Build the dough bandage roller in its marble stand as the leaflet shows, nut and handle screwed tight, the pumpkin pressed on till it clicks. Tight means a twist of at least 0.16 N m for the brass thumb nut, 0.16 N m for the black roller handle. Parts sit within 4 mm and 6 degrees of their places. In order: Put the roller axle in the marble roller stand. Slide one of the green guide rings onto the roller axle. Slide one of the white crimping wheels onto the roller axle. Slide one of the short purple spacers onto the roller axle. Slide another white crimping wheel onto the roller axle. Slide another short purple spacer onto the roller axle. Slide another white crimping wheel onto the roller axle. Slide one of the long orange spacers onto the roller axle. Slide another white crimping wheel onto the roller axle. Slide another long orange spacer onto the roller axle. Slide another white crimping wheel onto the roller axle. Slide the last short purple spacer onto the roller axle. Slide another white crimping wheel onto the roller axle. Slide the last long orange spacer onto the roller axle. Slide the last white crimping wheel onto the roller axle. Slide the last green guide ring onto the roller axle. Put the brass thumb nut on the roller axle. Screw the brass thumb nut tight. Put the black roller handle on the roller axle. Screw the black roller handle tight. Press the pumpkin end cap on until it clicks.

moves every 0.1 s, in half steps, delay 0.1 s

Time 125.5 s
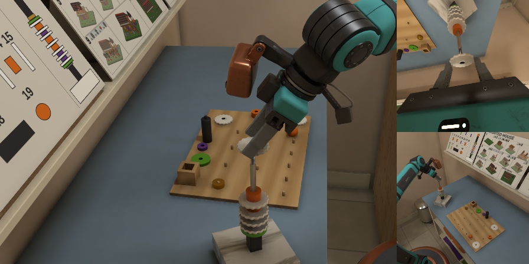C532 R512616430444582509484500401053

R504530500
R504530500
R503530499
R502532501
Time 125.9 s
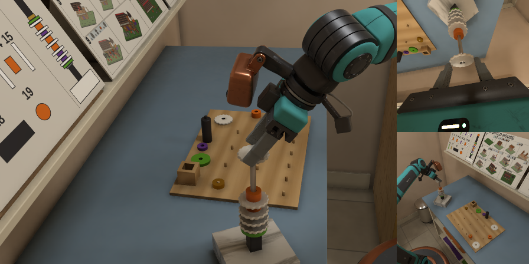C532 R512620430444582509484500401053

R502544501
R502554501
R503564499
R503564499
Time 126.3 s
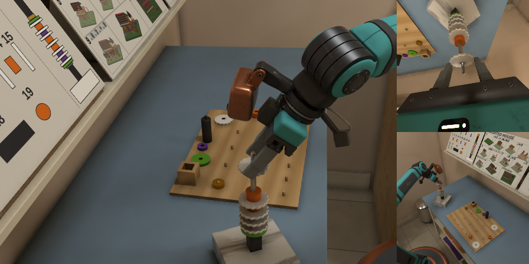C532 R512627430444582509484500401053

R503552499
R503536502
hold
R503506502
